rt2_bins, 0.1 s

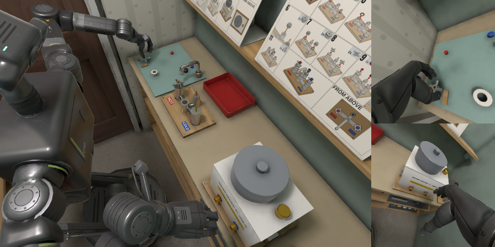R 361 -292 238, 0 0 -100, 100 0 0, 96, tips 15 -12 123, 21 106 124, 4 106 125, -13 107 122, -28 104 102. L 288 615 79, 0 -1 -100, -59 -81 1, 42, tips 15 -18 125, 24 -75 126, 7 -75 125, -10 -40 66, -21 -39 59. Base. Camera 347 -406 834, 8 56 -82, 99 -17 -2

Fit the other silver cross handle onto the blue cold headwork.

0 128 128 128 128 128 128 0 128 128 128 128 128 128 128 128 128 128 128 128 128 128 128 125 133 125 129 128 128 144 128 128 128 128 128 128 128 128 128 128 128 128 128 128 128 128 128 128
